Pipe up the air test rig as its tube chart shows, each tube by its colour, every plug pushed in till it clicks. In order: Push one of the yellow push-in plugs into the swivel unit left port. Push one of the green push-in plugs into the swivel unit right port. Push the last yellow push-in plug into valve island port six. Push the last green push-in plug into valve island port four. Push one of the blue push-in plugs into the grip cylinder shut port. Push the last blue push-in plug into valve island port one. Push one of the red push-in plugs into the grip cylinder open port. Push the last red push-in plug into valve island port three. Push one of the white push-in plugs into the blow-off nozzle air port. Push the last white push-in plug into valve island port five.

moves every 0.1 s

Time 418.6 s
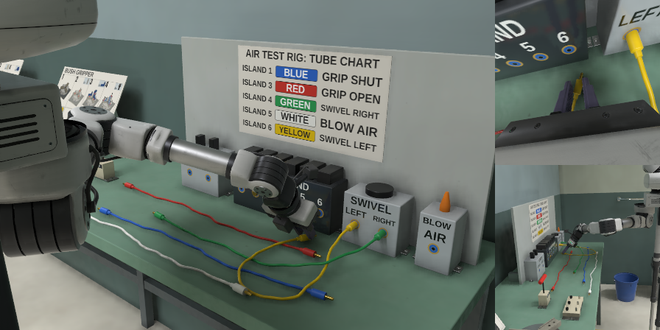C519 R534625495540578548577500436019e423561481

R500500500500502500503
R499500499500507500500
R499500499500512501500
R499500499500516500500
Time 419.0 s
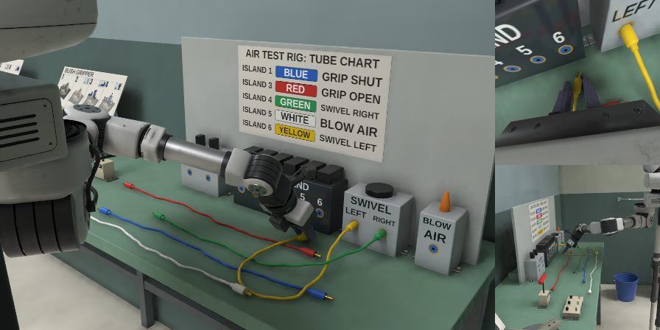C519 R533625495544578544570500429022e420560481

R499500499500517500500
R498501499500517500500e486489496
R499501498500516500500
R499502499500510500500
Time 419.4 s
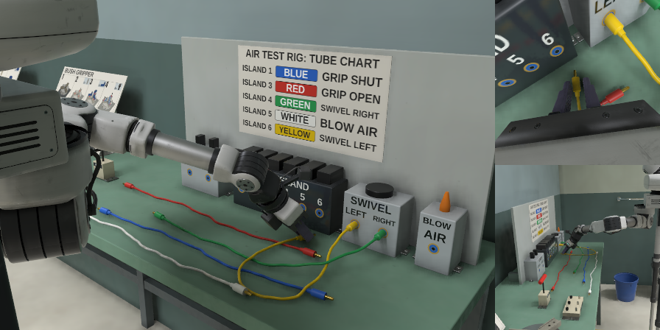C519 R533626494554578532550501414022e414556479

R500503500
R500505500
R500505500
R500505500
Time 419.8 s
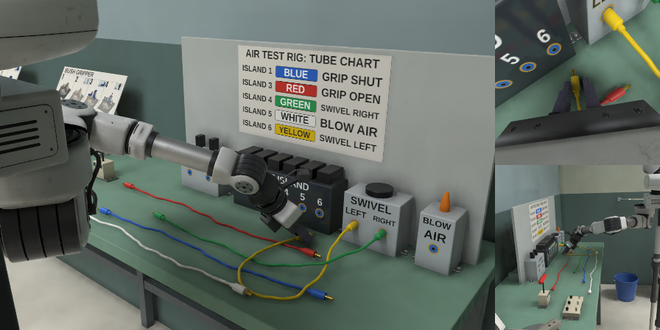C519 R533628494555578530548500412022e414557479

R500504500
R500500500
hold
hold
